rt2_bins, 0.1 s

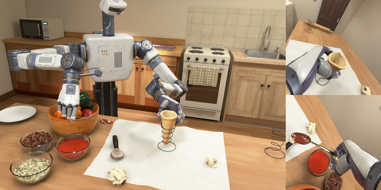R 633 -277 169, -9 -10 -99, 98 -16 -7, 3, tips 18 34 106, 18 60 108, 6 43 74, -10 40 66, -22 39 60. L 687 116 136, 75 -51 -43, -57 -82 0, 59, tips 15 -10 124, 24 -83 126, 6 -83 125, -10 -41 63, -21 -39 57. Base. Camera 1497 -317 609, -87 33 -37, 34 94 3

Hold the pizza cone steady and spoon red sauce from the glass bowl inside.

0 124 112 120 126 128 127 251 128 128 128 128 128 128 127 128 128 128 128 128 128 128 128 128 128 128 128 128 128 139 128 128 128 128 128 128 128 128 128 128 128 128 128 128 128 128 128 128
